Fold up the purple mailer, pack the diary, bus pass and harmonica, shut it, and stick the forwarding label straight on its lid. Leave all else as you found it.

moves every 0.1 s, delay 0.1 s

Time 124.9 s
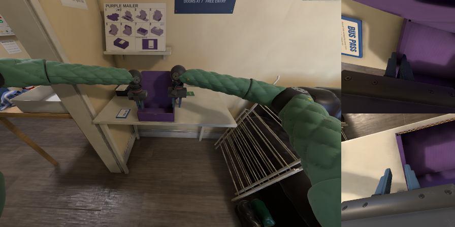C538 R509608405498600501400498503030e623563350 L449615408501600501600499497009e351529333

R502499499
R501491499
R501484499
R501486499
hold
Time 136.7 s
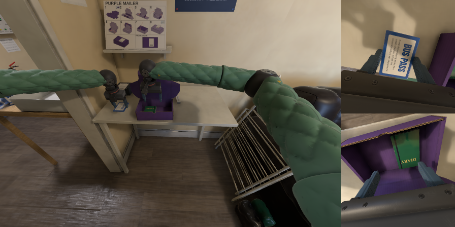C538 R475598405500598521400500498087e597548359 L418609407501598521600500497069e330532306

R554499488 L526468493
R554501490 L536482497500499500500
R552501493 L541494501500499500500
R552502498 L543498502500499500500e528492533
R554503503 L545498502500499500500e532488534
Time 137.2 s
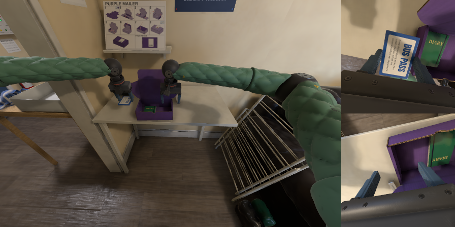C538 R502597400499598521400500498087e623549349 L432596405500598521600500499069e335525313

R553504508499500500500 L544497501500499500500
R552505512497500500500 L544497502500499500500
R551505514496499500500 L544498503
R547506519495498499500 L539506504501499500500e532498529
R539507528494498499500 L526520506e526504524
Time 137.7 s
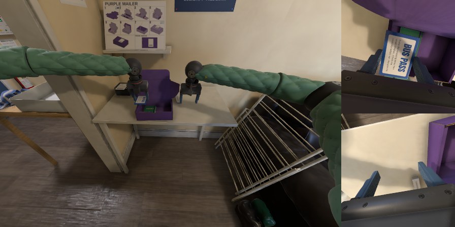C538 R531600406499598518400500497087e643552336 L456596407500598520600500501069e350520329

R529507539494498499500 L514529507500499499500
R513507546494498499500 L504530504
R502506550494498499500 L500527501
R496505551494498500500 L499525499
R496505553495498500500 L500524498e507513509
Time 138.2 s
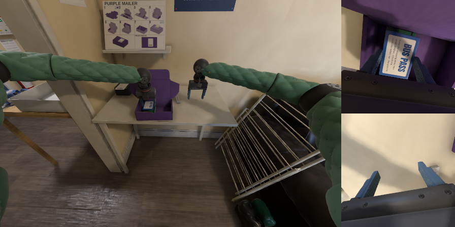C539 R543605427500600505400500493087e638554339 L463610409500598520600500502069e357525336

R496505553495498499500 L500518499
R492506551496498499500 L500511498
R481508545 L500504499
R470509532
R458508514
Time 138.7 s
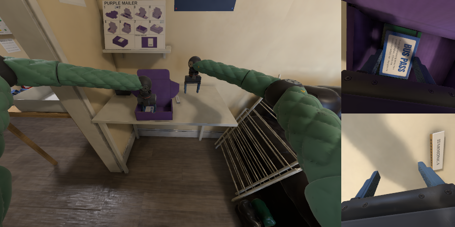C539 R539609455500600496400499490087e612556353 L463620409500598521600500502069e358528337

R450508499
R448508491
R455507490
R476503494 L501499499
hold
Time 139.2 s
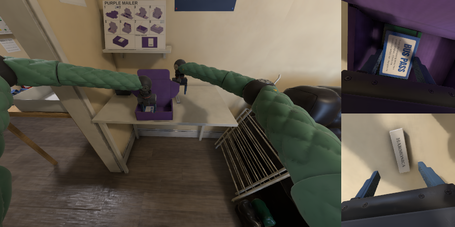C539 R515614456501600497400500490087e595558359 L463619409500598521600500502069e358528337

hold
hold
hold
hold
hold
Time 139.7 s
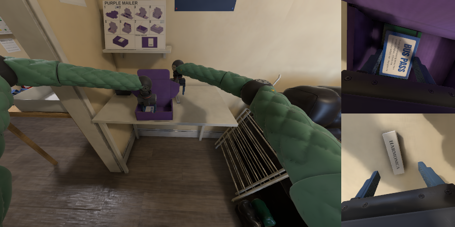C539 R513615456500600497400500490087e594558359 L463619409500598521600500502069e358528337

hold
R501498499500500500469 L501498498500500501510
R502499499 L501497498500500501509
R501506498 L501492499
R501515498 L500486499
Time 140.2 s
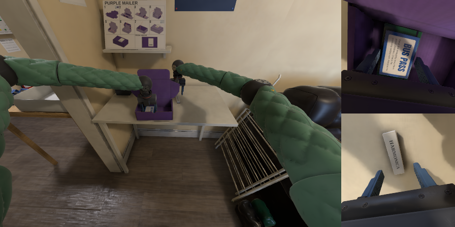C539 R513615456501600497400500490058e594558359 L463619409499598521600500502078e358528337

R501519499 L500474499
R501518499 L501463499e501489498
R500510499 L501457499e502484497
L499458497500502500500e499486495
R501498498 L488466490500513500500e485495486
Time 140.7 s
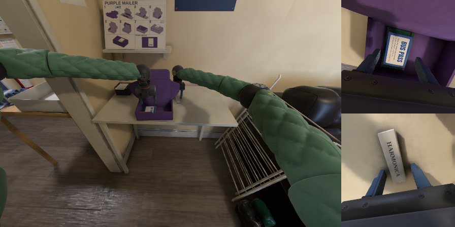C539 R513624456501600497400500490056e593563359 L463602408500598521600500502078e357522334

L475474483500526500500e471505476
L469478480500534500500e467510472
L470479480499537500500e468513472
L472479480499537500500e472514474
L473479481500537500500e476511475
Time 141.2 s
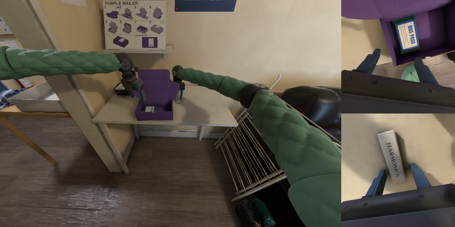C539 R513624456501600497400500490056e594563359 L449589400511598518586500449078e342522320

L472479481500538500500e478509475
L471478479499539500500
L471479479499537500500
L471479480500537500500
L470478480500532500500
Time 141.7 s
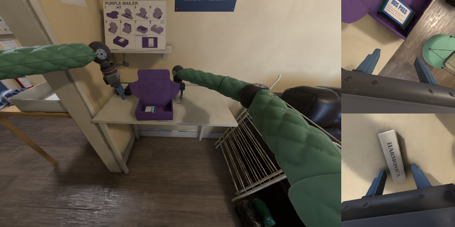C538 R513624456501600497400500490056e594563359 L433578389520598506532499405078e328528303

L472479480499524501500e489504483
L483486487499513501500
hold
L501498499500501500500
hold
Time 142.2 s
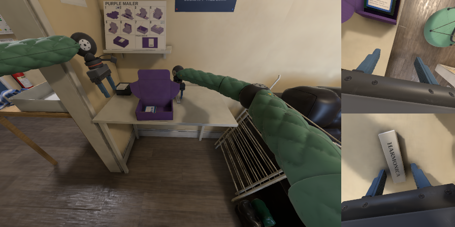C538 R514624457501600497400500490056e594563359 L424572383521598499502499400078e323530295

L501498499
hold
hold
R501498499 L502498499
R501498499 L502498499
hold
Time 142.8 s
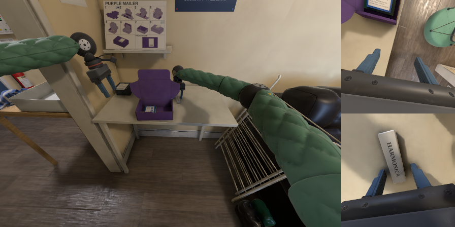C538 R514624456501600497400500490056e594563359 L424572383521598499502499400078e323530295

hold
R501498498500500500460
R501498498500500500460
R501498499500500500460
R501498499500500500469
hold
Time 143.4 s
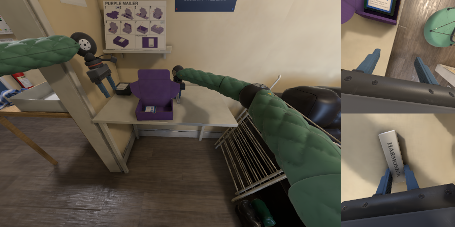C538 R514624456501600497400500490027e594563359 L424572383521598499502499400078e323530295

hold
R501495499
R501490499
R500483499
R500476499
R501479499
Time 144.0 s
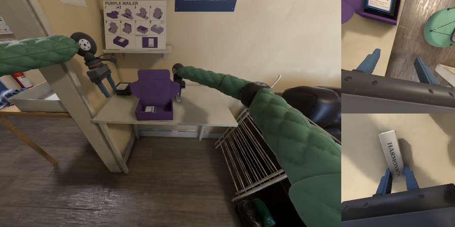C539 R513619456501600497400500490027e594561359 L424572383521598499502499400078e323530294

R501489498
hold
hold
hold
R501498499
R505497499
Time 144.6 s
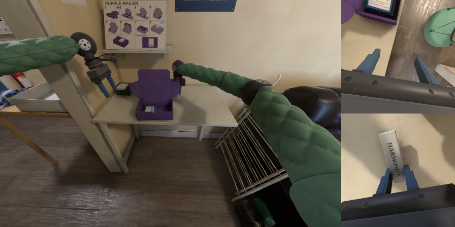C539 R513615456501600497400500490027e594559359 L424572383521598499502499400078e323530294

R523493500
R542489501
R551487499500501501500
R549486494
R540486480501501500500
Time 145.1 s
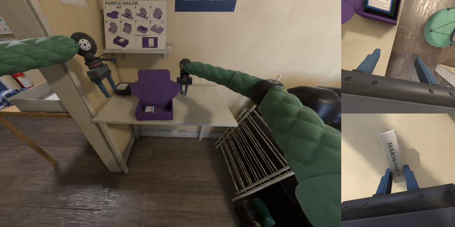C539 R528612457500600497400500491027e605557356 L424572383521598499502499400078e323530295

R529486466502501500500e540496484
R518487456501501500500e537497483
R510488449501502500500e535499482
R504491447e530500483 Le503499505
R503491447500501501500
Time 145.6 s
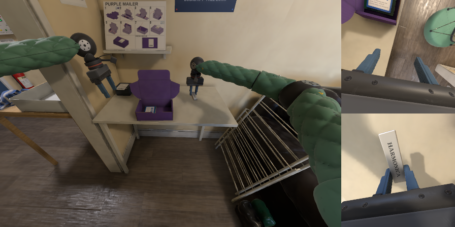C538 R542606439500600500400501493027e629555346 L423572383521598499502499400078e322531294

R501490447500501501500
R498489449500502500500
R485491455500502500500
R470492466501501500500
R457494479501501500500
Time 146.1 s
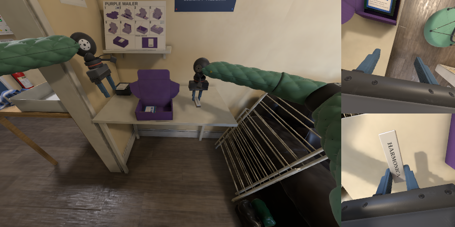C538 R540601412500600502400500496027e643553337 L423571383521598499502499400078e322530295

R449496490e465499524
R448497498500501500500e459498526 Le503500506
R449496501501501501500e457498525
R450496505 L502498498
R450494509
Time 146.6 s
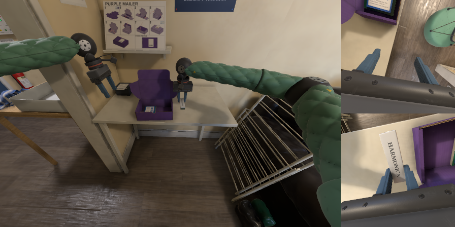C538 R515599407500600504400500498027e627550347 L423572383521598499502499400078e323530295

R451497511
R453504511
R463520508
R476536503
R490546500
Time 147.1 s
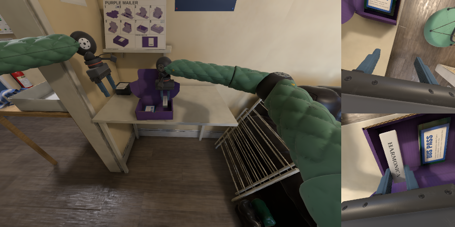C538 R490601413500600504400500498027e605551357 L424571383521598499502499400078e323529295

R499544499
R502532499
R501518499
R500506499
hold
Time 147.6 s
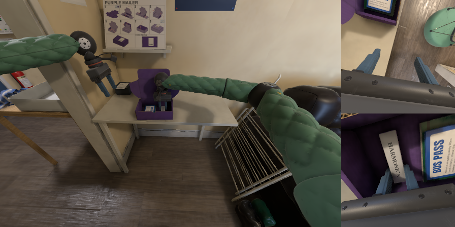C538 R487621413500600503400500498027e602561357 L424571383521598499502499400078e323529295

hold
hold
R501501499502500500511 L501498499500500501460
hold
hold
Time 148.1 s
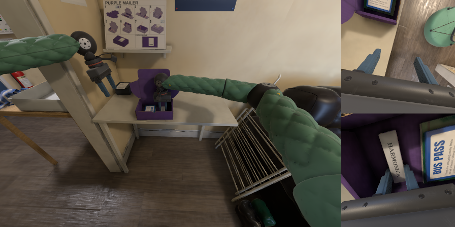C538 R487621413500600503400500497033e601561358 L424571383521598499502499400066e323529295

R501499499
hold
hold
R501495499
R501490499
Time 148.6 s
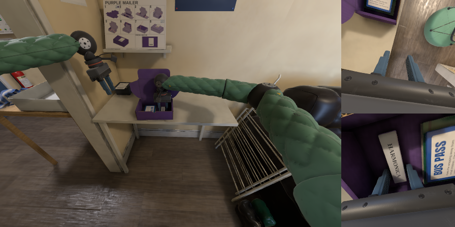C538 R487622413500600504400500497038e602562357 L424571383521598499502499400038e323529295

R501481498
R501470497
R501463496
R501460495
R506464493499507501500
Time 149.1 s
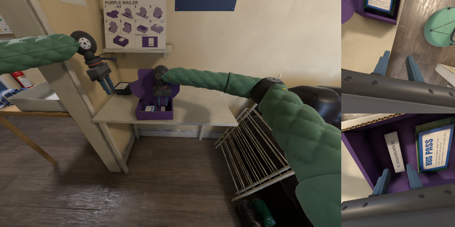C538 R487610412500600505400500497038e602556357 L424571383521598499502499400038e323529295

R513469488497519502500
R519471486495528503500
R519474485495533504500
R519474485495535504500e518494493
R518474485494536504500e517493493
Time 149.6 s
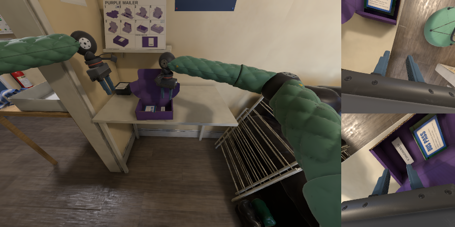C538 R494593406495600499409496541038e610550354 L424571383520598499502499400038e323529295

R518474487494535504500 L504498508
R520474489494536504500 L508499524
R521474495495536504500 L512498536
R522475501495536504500 L514497540
R521475507494535504500 L513497539500501500500e526492535
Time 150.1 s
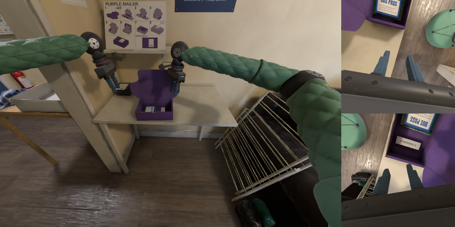C538 R505580402486599495455498589038e623546349 L427572395521598499502498400038e328528303

R519477513495534503500 L512496537
R515481524497526502500e500492499 L512496537500500500500
R509487536498512502500 L512497538
R505493545 L512498538500500500500e530496533
R501497548 L512498539
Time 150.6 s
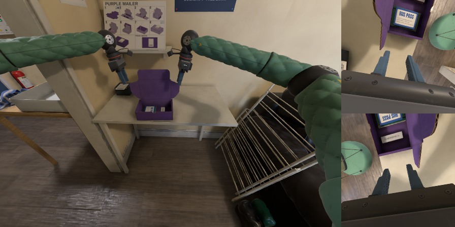C538 R512570416479598496498504600038e627541346 L433571417521598497501497400038e340524319

R499501536 L511500529
R499506517 L508505512
R498512501 L505510499
R497516496 L504514496
R497519498 L505518498500500500500e506510509
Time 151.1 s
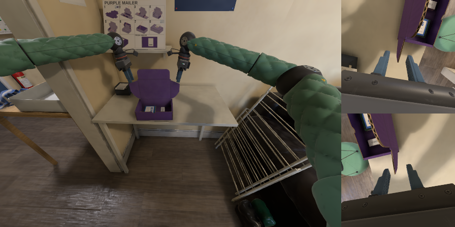C539 R511573427479598496498504600038e619542349 L437574426521598497501497400038e348524326

R497521500 L505521500e507510510
R497516499 L505516499e507508509
L503507498
hold
R501497498
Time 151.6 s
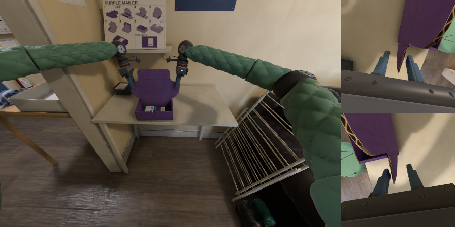C539 R509582427479598496498504600038e618546350 L439583426521598497501496400038e348527328

hold
hold
L501499500
R501500500 L500499500
hold
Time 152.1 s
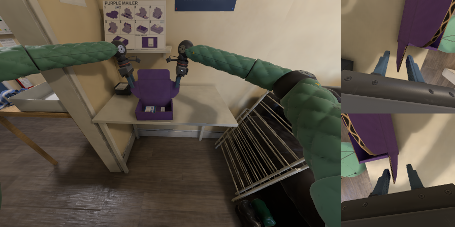C539 R509582427479598496498503600038e618547350 L439583426521598497501497400038e348527328

hold
hold
R500498494501509499462 L501498497501499500462
R500499490502520499500 L501499496502495500500
R500499488503527500500 L502499492502483500500
R498500488502531500500 L503499488502470501500e495496494
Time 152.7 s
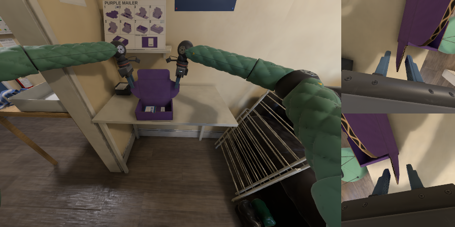C539 R509583425480598501512502599037e620546349 L439583425521598499504498400023e347527327

R497499488502533500500 L504499486503464501500e495491492
R495499487503533501500 L505500486503463500500e496492493
R494500487504533501500 L507500486504463499500e498495496
R494500487505534501500 L509501485505462499500e499494497
R493501487506534502500 L510502486506463498500e501494499
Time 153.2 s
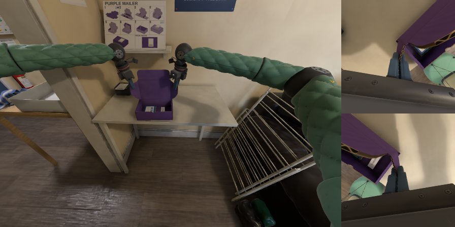C538 R507583419484597518567497574002e625542347 L441583419516597517563503422002e342523320

R492502487507533503500 L511502486507464497500e504494502
R491503488509533504500 L512503487509464495500e505494503
R491504488510533506500 L512504487510464494500
R491504488510532507500 L512505488510465493500
R491506489513531508500 L512507489512466491500
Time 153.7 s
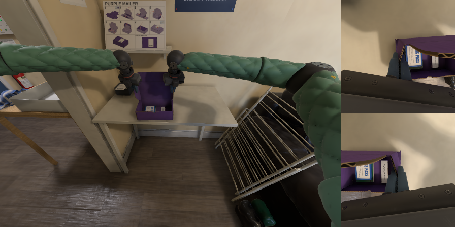C538 R502585413495592539598497520002e623539348 L446585413504592540598504481002e342518318

R495509488517518506500e495506503 L508510488517480494500e501507505
R499512486521506502500 L503513485520493498500e495512499
R501513484522500500500 L501515483521500500500e492518497
R502514486521498499500 L500516485521502501500
R503514489520496497500 L500516488519504503500
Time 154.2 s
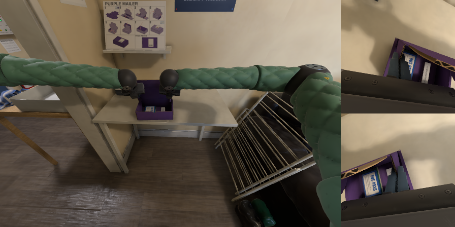C538 R499590408501576565599506492002e623541348 L449590407496576565599494513002e339523318

R503512492516495496500 L499514492515506505500
R502506495508496497500 L499508495508504504500
hold
R501499498499500500500
hold
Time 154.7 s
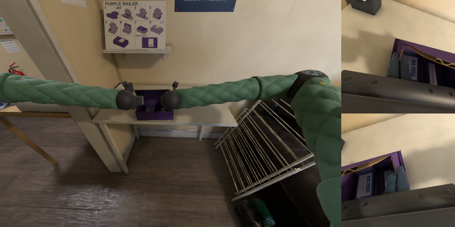C538 R500596404499554584600502500002e625545348 L449596403497554584600497505002e336531316

hold
R500499499499500500528
hold
hold
hold
R501498499 L500501499499500500500
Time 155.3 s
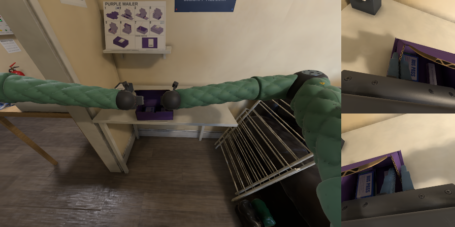C538 R500597404499555584600503500015e624545348 L449596403497554584600497505002e336531317

hold
R501496496
R503486482501497498500e503491497 L501500499
R505475468501494494500e507479494
R505471469499489486500e507467492
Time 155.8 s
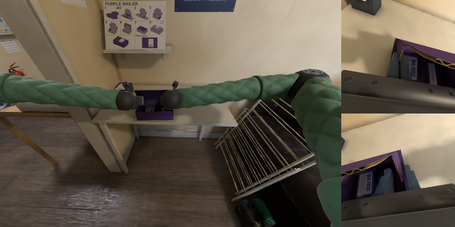C538 R500595400498555584600501501030e625543347 L449596403497554584600497505002e336531316

R503474477496483478500e502460491
R502476482495480472500e498456491
R502477485494479471500e496456490 L500500499
R501477485494478471500e494455489
R499477485494479471500
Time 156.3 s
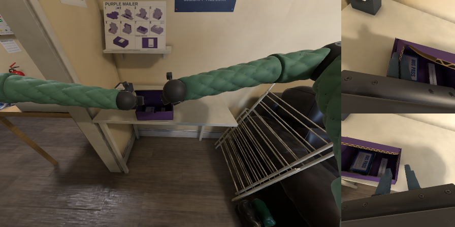C538 R502581388496561579587463533030e626520342 L449596403497554584600497505002e336531317

R495476488494479470500
R490478492494479471500
R484482498495478471500e471465497
R480486503495478471500
R476488508495481474500
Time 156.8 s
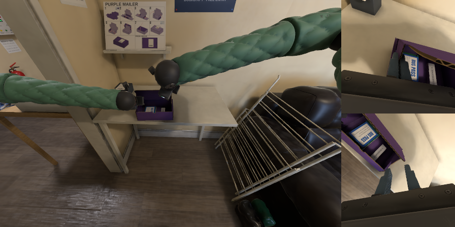C538 R497570384502569572536432564030e617497337 L449596403497554584600497505002e336531317

R475491511496484478500
R486503515498491487500
R499514518
R505520519e497516511
R504518518
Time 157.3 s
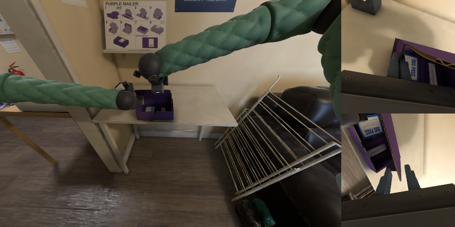C538 R488569390509572569497431572030e603491340 L449596403497554584600497505002e337531317

R501511510
R501502502
R501498499
hold
hold
